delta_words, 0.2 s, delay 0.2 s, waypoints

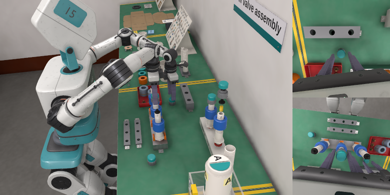R -23 786 1110, 0 100 0, -3 0 100, 50. L 72 931 1336, 0 100 0, 22 0 -98, 56. Base. Camera 994, -5 57 82, 100 8 0

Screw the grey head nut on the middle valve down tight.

R right 0 ccw 47 L right 0 tipaway 0
